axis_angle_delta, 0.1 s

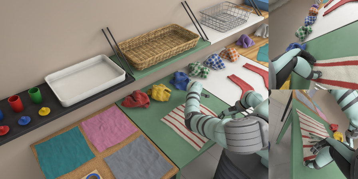R 315 -130 17, 0 0 -100, 71 70 0, 31, tips 13 18 105, 17 62 105, 3 61 105. L 554 -116 18, 0 0 -100, -70 71 0, 31, tips 13 -17 105, 18 -61 105, 4 -61 105. Base. Camera -129 776 1028, 63 -43 -65, -58 -81 -4

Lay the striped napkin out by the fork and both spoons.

right position: 0.0 0.0 -0.2; rotation: 0.68 -0.67 0.30 0.1; thumb: 0.0 0.0 0.0; index: 0.0 0.0 0.0; middle: 0.0 0.0 0.0
left position: 0.1 0.0 -0.3; rotation: -0.58 -0.81 0.13 0.1; gripper: 3.1; thumb: 0.0 0.0 0.0; index: 0.0 0.0 0.0; middle: 0.0 0.0 0.0
base: 0.0 0.0 0.0
